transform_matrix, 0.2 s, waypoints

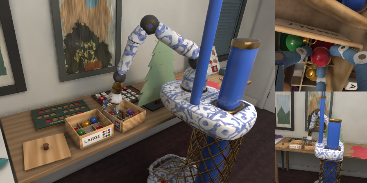R 352 383 52, 11 14 -98, 99 -13 10, 36, tips 0 -27 147, 23 12 147, -21 12 146. Base. Camera -538 944 707, 69 -59 -43, -63 -78 6
matrix: 0.117 0.987 0.115 0.352 0.982 -0.132 0.137 0.383 0.151 0.097 -0.984 0.052; gripper: 0.036; thumb: 0.000 -0.027 0.147; index: 0.023 0.012 0.147; middle: -0.021 0.012 0.146
base: 0.000 0.000 0.000

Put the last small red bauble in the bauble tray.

matrix: 0.118 0.987 0.109 0.352 0.982 -0.132 0.137 0.383 0.150 0.091 -0.985 0.054; gripper: 0.040; thumb: 0.000 -0.029 0.147; index: 0.025 0.013 0.147; middle: -0.025 0.014 0.147
